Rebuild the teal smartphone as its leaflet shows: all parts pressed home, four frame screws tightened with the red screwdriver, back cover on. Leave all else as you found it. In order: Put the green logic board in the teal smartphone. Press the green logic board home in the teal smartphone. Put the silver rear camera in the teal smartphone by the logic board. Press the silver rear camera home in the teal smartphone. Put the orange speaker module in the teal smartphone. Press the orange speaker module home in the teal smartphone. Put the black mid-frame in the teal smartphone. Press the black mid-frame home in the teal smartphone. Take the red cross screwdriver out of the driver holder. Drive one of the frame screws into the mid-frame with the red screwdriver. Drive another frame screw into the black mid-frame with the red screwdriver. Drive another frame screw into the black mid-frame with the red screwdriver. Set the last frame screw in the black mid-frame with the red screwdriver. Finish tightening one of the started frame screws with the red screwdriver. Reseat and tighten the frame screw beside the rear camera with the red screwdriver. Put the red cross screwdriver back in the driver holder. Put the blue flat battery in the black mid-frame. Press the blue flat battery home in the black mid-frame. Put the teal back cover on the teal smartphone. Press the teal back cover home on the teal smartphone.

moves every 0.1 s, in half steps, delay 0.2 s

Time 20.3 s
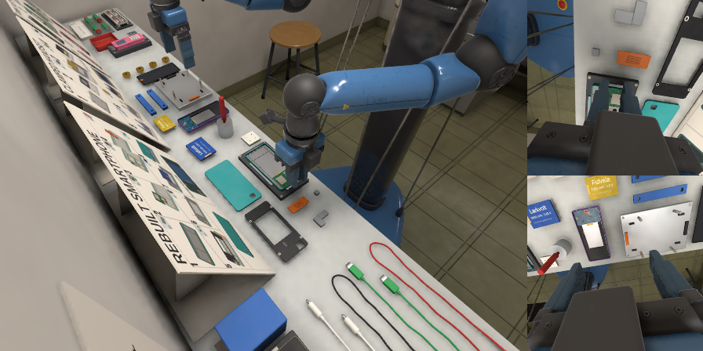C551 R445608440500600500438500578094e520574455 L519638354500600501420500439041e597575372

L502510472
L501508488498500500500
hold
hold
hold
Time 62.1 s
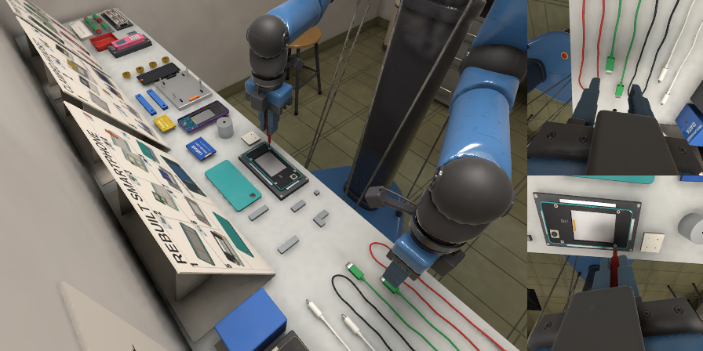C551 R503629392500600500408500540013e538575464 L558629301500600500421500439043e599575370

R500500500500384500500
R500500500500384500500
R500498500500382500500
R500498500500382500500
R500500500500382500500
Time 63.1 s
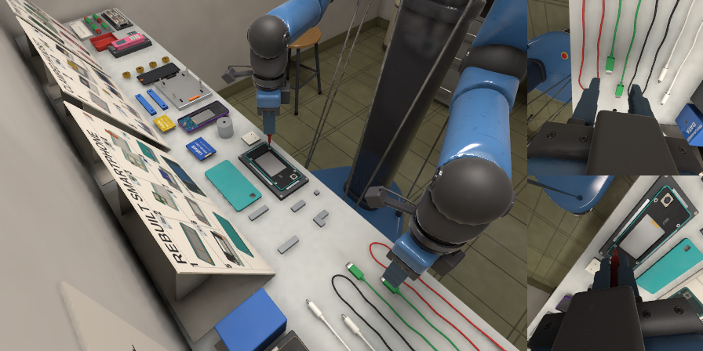C551 R503630392500600501499501400013e537575464 L558629301500600500421500439043e599575370

R500502502500616500500
R500502502500618500500
R500502500500620500500
R500502500500620500500
R500502502500620500500
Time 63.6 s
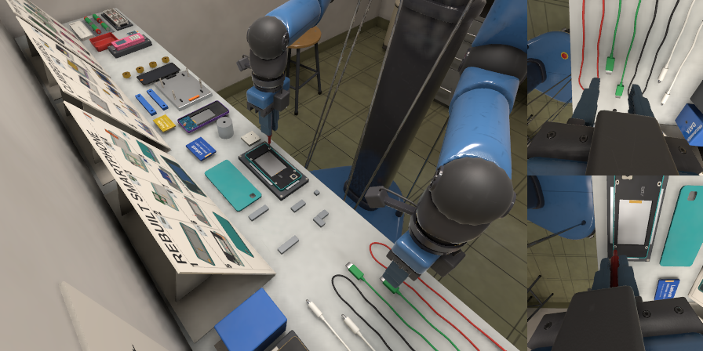C551 R503630392500600500421500439013e538575464 L558629301500600500421500439043e599575370

R500502502500620500500
R500502500500620500500
R500502500500620500500
R500502500500620500500
R500502500500620500500
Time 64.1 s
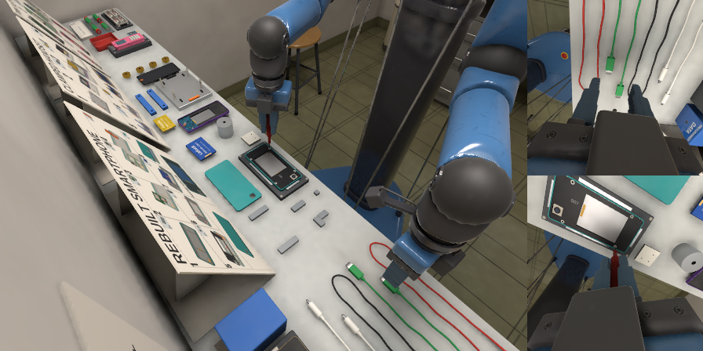C551 R503630392500600500411500545013e538575464 L558629301500600500421500439043e599575370

R500502500500618500500
R500502500500620500500
R500502500498620500500
R500502500498620500500
R500502500498620500500
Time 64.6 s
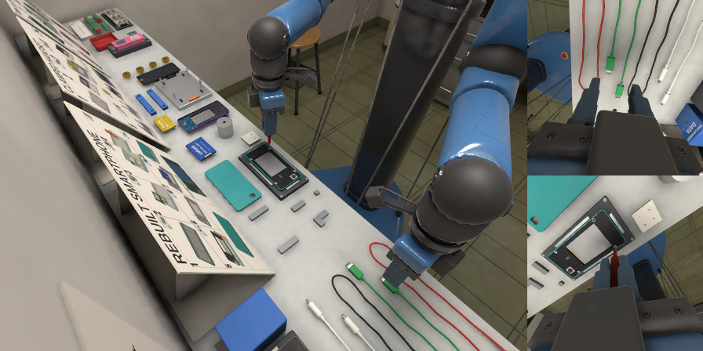C551 R503630392500600500513500599013e538575464 L558629301500600500421500439043e599575370

R500502500500620500500
R500502500500620500500
R500502500500620500500
R500502500498620500500
R500502500498610500500
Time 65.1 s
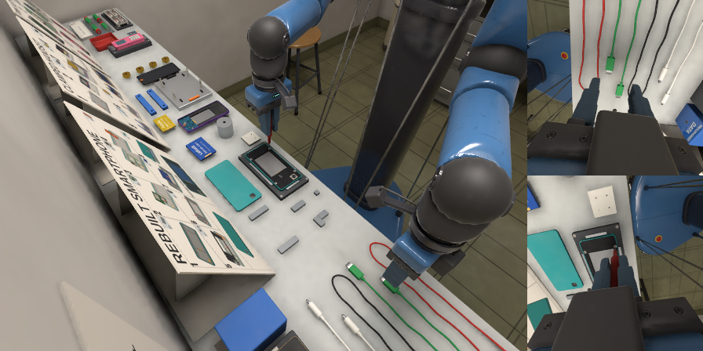C551 R503630392500600500591500541013e538575464 L558629301500600500421500439043e599575370

R500494500500570500500
R500486500
R500488500
hold
hold
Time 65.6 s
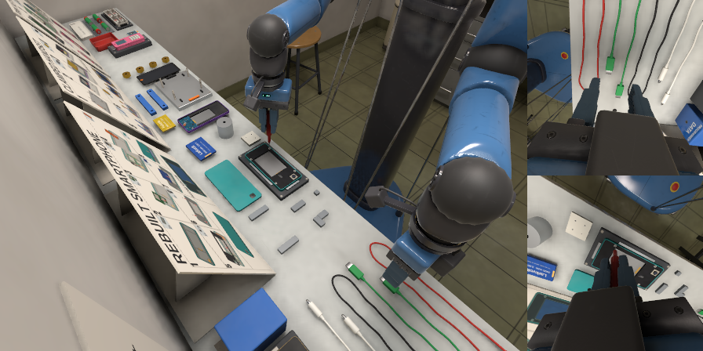C551 R503628392500600500598500479013e538575464 L558629301500600500421500439043e599575370

R500504500500450500500
R500508500500400500500
R500506500500384500500
R500502500500384500500
R502500500500384500500
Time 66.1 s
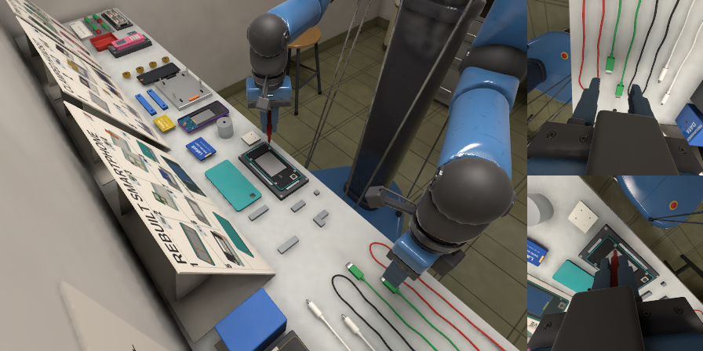C551 R503629392500600500593500537013e538575464 L558629301500600500421500439043e599575370

R502498500500382500500
R500498500500382500500
R500500500500384498500
R500500500500382498500
R500500500500382500500
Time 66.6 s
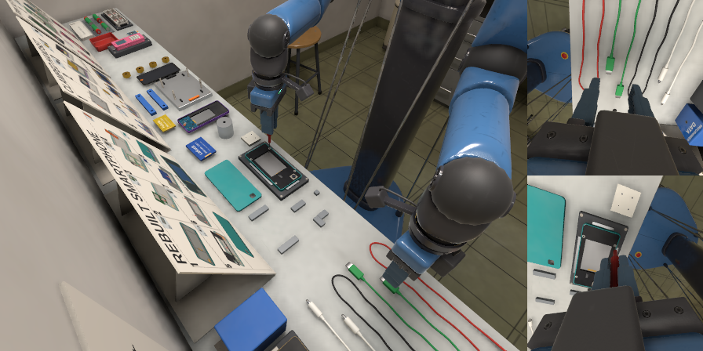C551 R503629392500600500519500598013e538575464 L558629301500600500421500439043e599575370

R500500500500384500500
R500498500500382500500
R500498500500382500500
R500500500500382500500
R500500500500382500500
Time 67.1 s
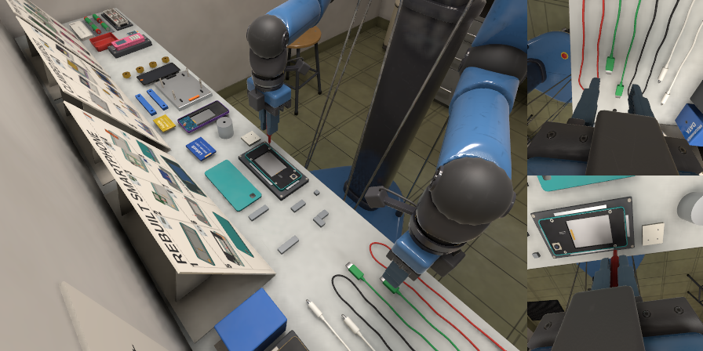C551 R503629392500600500419500559013e538575464 L558629301500600500421500439043e599575370

R500500500500382500500
R500498500500384500500
R500498500500384500500
R500500500500382500500
R500500500500382500500
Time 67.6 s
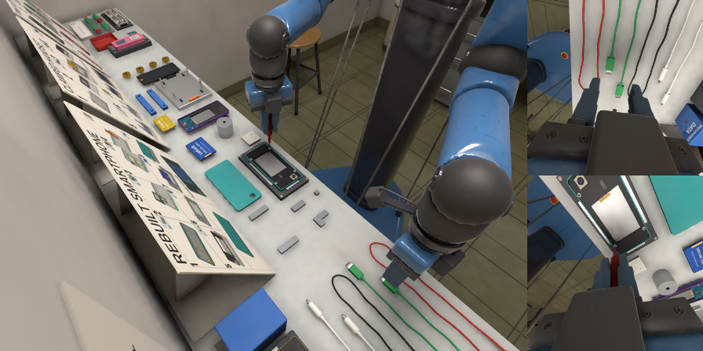C551 R503629392500600500417500444013e537575464 L558629301500600500421500439043e599575370

R500500500500382500500
R500500500500390500500
R500504500500432500500
R500508500498486500500
R500504502498546500500
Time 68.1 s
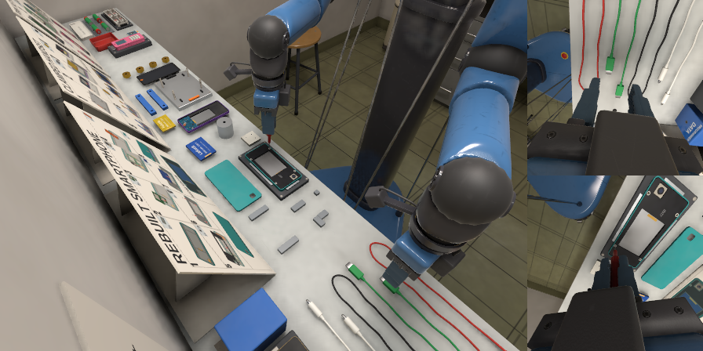C551 R503630392500600501499501400013e537575464 L558629301500600500421500439043e599575370

R502502502500594500500
R500502500500616500500
R500502500500620500500
R500502500500620500500
R500502500500620500500
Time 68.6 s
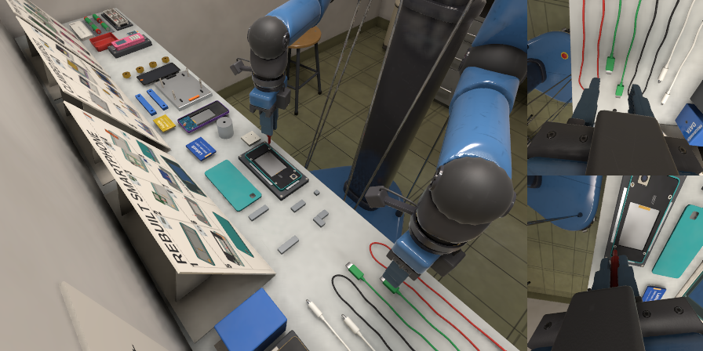C551 R503630392500600500436500423013e538575464 L558629302500600500421500439043e599575370

R500502500500620500500
R500502500500618500500
R500502500500618498500
R500502500500620500500
R502502500500620500500
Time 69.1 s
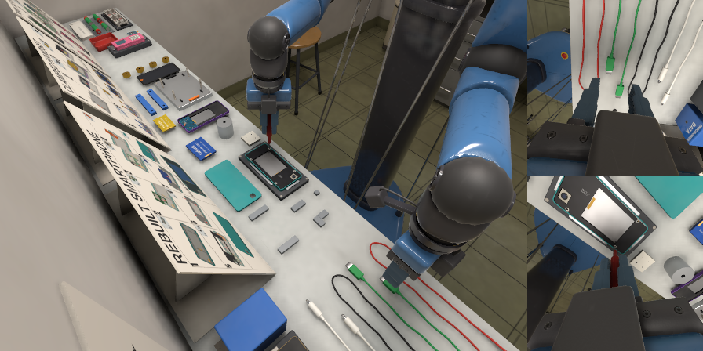C551 R503630392500600500403500524013e538575464 L558629302500600500421500439043e599575370

R502502500498620500500
R500502500498620500500
R500502500500620500500
R500502500500620500500
R500502500498620500500
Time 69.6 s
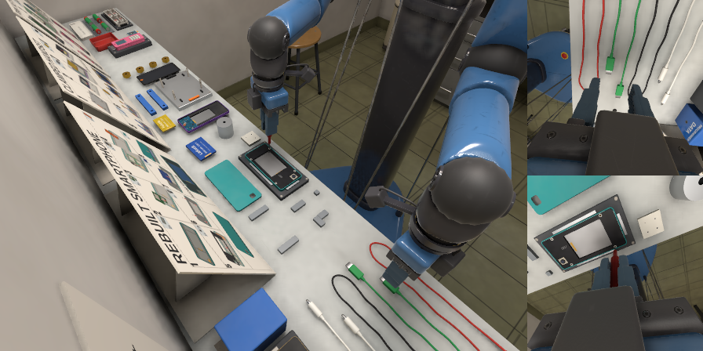C551 R503630392500600500480500598013e538575464 L558629302500600500421500439043e599575370

R500502500498620500500
R500502500500620500500
R500502500500620500500
R500502500498620500500
R500502500498618500500
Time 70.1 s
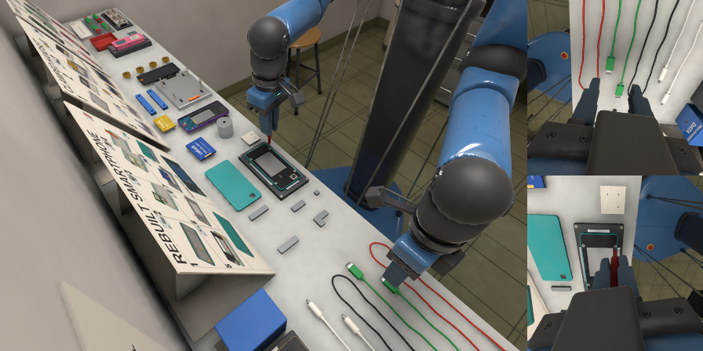C551 R503630392500600500580500560013e538575464 L558629302500600500421500439043e599575370

R500500500500610500500
R500494500500570500500
R500486500500526500500
R502488500
hold
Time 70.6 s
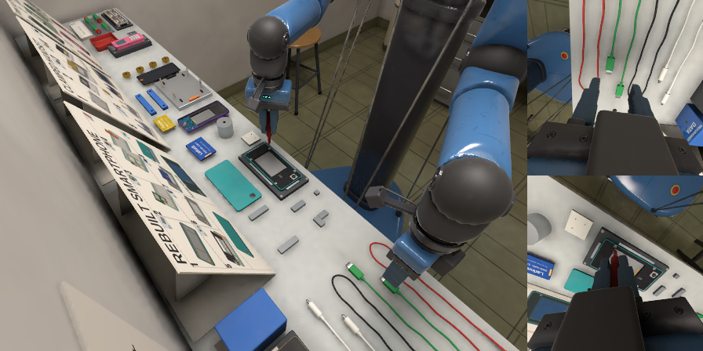C551 R503629392500600500598500479013e538575464 L558629301500600500421500439043e599575370

hold
hold
R498504500500450500500
R498508500500400500500
R500506500500386500500
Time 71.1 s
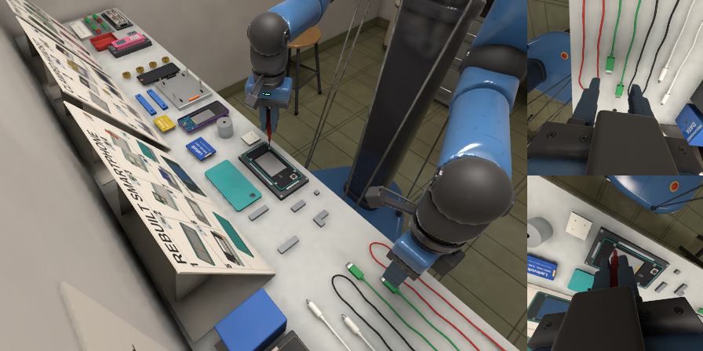C551 R503629392500600500600500505013e538575464 L558629301500600500421500439043e599575370

R500502500500386500500
R500500500500384500500
R500498500500384500500
R500498500500384500500
R500500500500392500500
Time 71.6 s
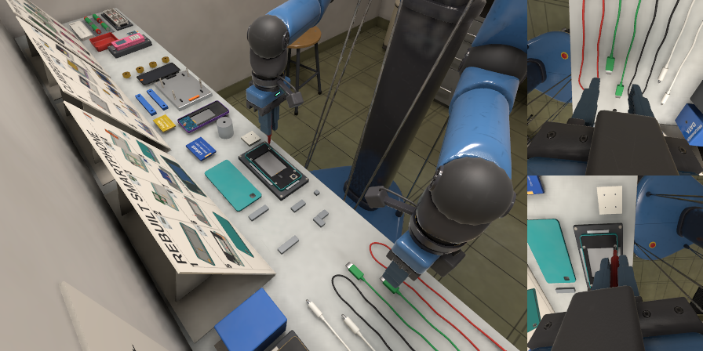C551 R503629392500600500541500591013e538575464 L558629301500600500421500439043e599575370

R500504500500432498500
R502508500500484498500
R500504500500546500500
R500502500500594500500
R500502500500616500500
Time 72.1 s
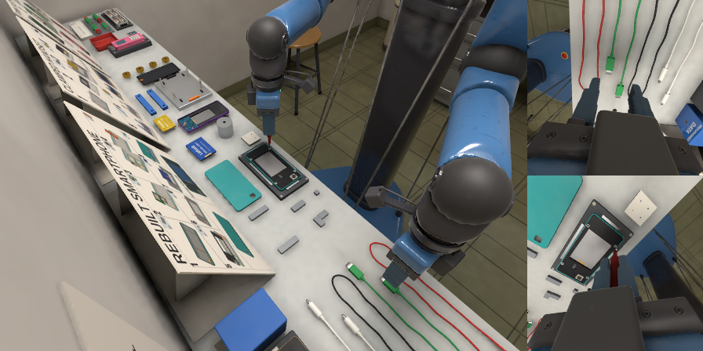C551 R503630392500600500526500596013e538575464 L558629302500600500421500439043e599575370

R500502500500618500500
R500502500500618500500
R500500502500612500500
R500494502500570500500
R500486500
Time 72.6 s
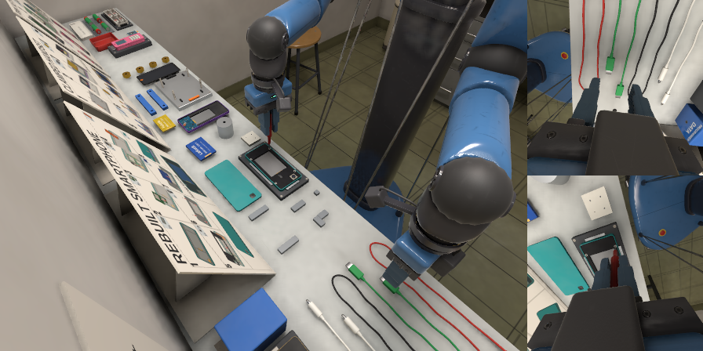C551 R503630392500600500595500531013e538575464 L558629301500600500421500439043e599575370

R500488500
R502494500
hold
hold
R495488505500484500500
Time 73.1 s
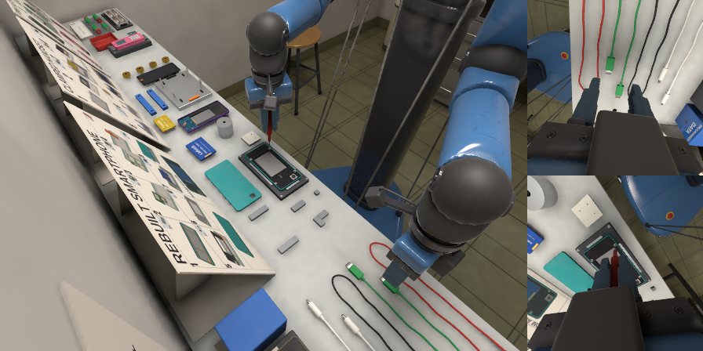C551 R503628392500600500598500522013e538575464 L558629301500600500421500439043e599575370

R492480510500466500500
R489482514500444500500
R488490516500424500500
R490496516500416500500
R490498516500414502500
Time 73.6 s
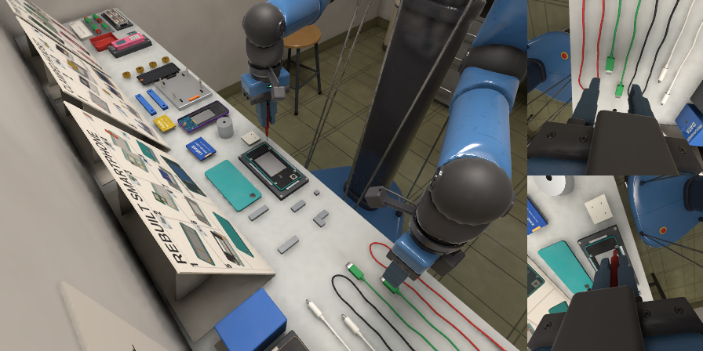C551 R501625396500600500576500565013e539574465 L558629301500600500421500439043e599575370

R491498514500414502500
R491498512500416500500
R491498512502414500500
R489500514502414500500
R489500514500414500500
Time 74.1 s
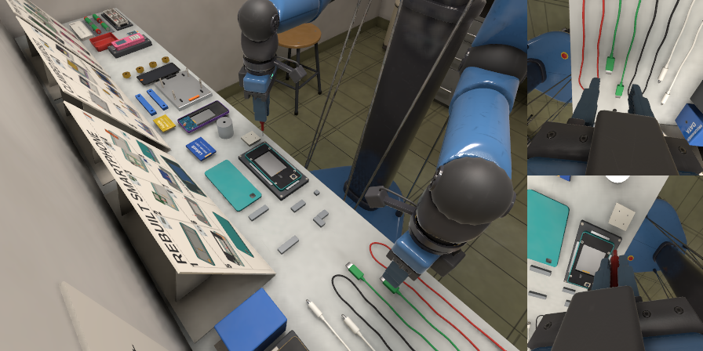C551 R499624399500600500512500599013e540574467 L558629301500600500421500439043e599575370

R491500514500414500500
R491502514500414500500
R491504514500414500500
R488506516500416500500
R488510516500420500500
